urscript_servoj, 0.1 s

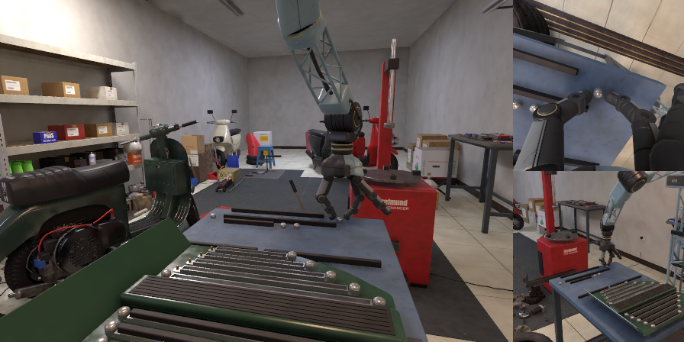R joints 6 100 -45 101 114 50 52, 401 -391 851, 0 1 -100, -99 -12 0, 20, tips 0 -23 176, 30 124 157, 0 20 178, -30 125 157. Torso joints 918. Camera 524 501 1142, 14 -97 -18, -99 -13 -2
servoj([0.1035, 1.7469, -0.7839, 1.7713, 1.9862, 0.8693, 0.9148])
rq_move(221)
set_thumb([0.000, -0.023, 0.176])
set_index([0.030, 0.124, 0.157])
set_middle([0.000, 0.020, 0.178])
set_ring([-0.030, 0.125, 0.157])
set_torso([0.918])

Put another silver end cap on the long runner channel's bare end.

servoj([0.1067, 1.7581, -0.7759, 1.7577, 1.9965, 0.8592, 0.9128])
rq_move(220)
set_thumb([0.000, -0.024, 0.176])
set_index([0.030, 0.124, 0.158])
set_middle([0.000, 0.021, 0.178])
set_ring([-0.030, 0.124, 0.157])
